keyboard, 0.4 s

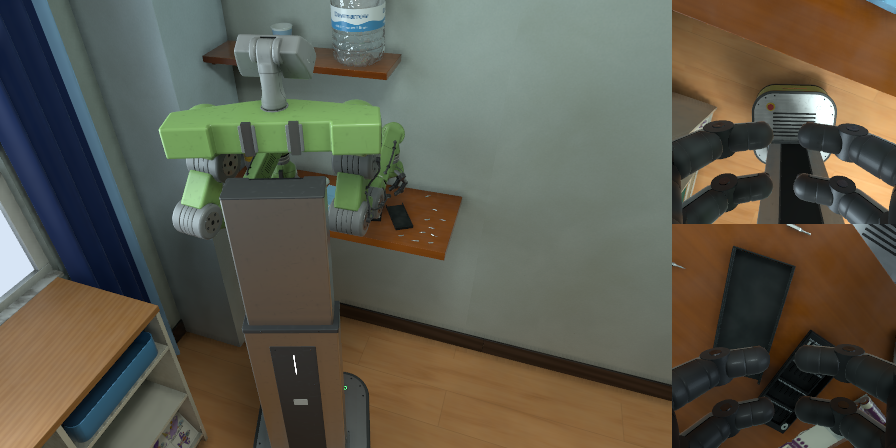R 155 1053 1537, -1 100 0, -89 0 -46, 14, tips 18 -15 131, 18 15 131, -18 15 131, -18 -15 131. L -228 1010 1486, 0 100 0, 100 0 -3, 14, tips 18 15 131, 18 -14 130, -18 -14 130, -18 14 130. Base. Camera 2093, -3 61 79, 100 4 0

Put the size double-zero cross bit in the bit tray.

R> d58 f32 w3 q12
